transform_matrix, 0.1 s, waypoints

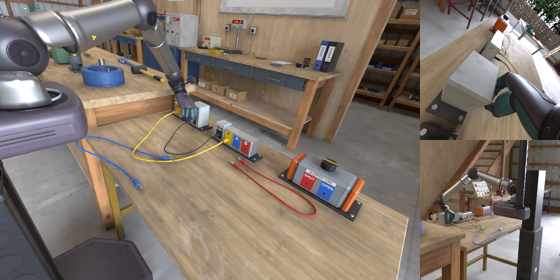R 622 125 48, 4 -1 -100, -5 -100 1, 5, tips 14 36 124, 23 57 125, 6 56 125, -10 42 56, -22 42 51. Base. Camera 53 -588 460, 62 61 -49, 73 -68 9
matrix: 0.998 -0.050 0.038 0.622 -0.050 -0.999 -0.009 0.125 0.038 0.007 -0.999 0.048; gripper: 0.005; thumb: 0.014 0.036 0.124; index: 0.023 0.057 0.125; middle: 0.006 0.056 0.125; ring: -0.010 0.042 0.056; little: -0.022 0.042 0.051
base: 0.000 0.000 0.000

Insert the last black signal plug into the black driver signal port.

matrix: 0.998 -0.047 0.045 0.631 -0.047 -0.999 -0.007 0.128 0.045 0.005 -0.999 0.050; gripper: 0.000; thumb: 0.017 0.054 0.117; index: 0.022 0.048 0.122; middle: 0.006 0.047 0.121; ring: -0.011 0.042 0.056; little: -0.021 0.042 0.051
